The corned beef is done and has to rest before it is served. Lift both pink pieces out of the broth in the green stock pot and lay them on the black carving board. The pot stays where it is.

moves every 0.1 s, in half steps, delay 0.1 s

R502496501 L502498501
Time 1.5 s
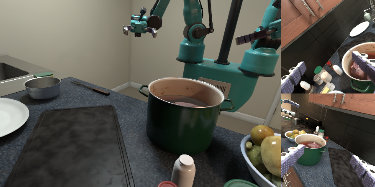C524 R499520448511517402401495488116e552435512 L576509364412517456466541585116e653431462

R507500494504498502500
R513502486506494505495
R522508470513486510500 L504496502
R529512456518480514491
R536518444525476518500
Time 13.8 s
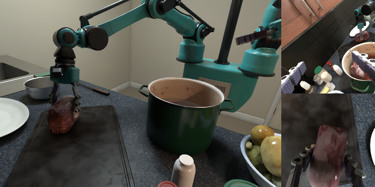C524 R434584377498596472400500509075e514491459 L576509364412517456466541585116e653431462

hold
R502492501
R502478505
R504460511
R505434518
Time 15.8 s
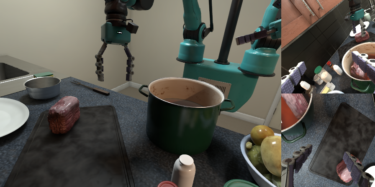C524 R482548378502596473416487448086e544449471 L576509364412517456466541585116e653431462

R613474487501456507500
R614480485501456507500
R616488486501456507500
R614496485500456509503
R612500485499458508500
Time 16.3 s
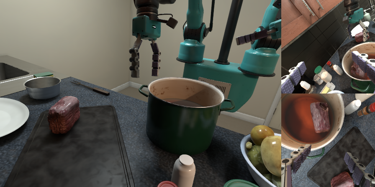C524 R509543374504597475441482421093e557442475 L576509364412517456466541585116e653431462

R603502485499462506500
R585502488500470504500
R561502490501476503500
R535500496
hold
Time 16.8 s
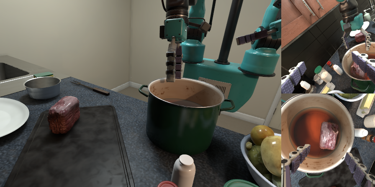C524 R528544371505597476464479409094e563441475 L576509364412517456466541585116e653431462

R504498502500498500500
hold
hold
R503514499
R502532495
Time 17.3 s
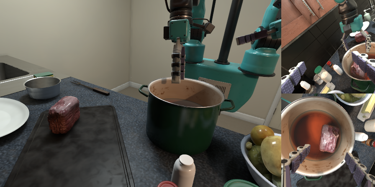C524 R529544371506597476465480409094e563441475 L576509364412517456466541585116e653431462

R506560487
R506578481500498500500
R507590479
R507590479500496500500
R506582483
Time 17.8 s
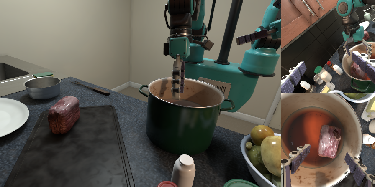C524 R530557367506597476466479408094e560446467 L576509364412517456466541585116e653431462

R505572485
R506562487
R505558489
R505554494
R506552496
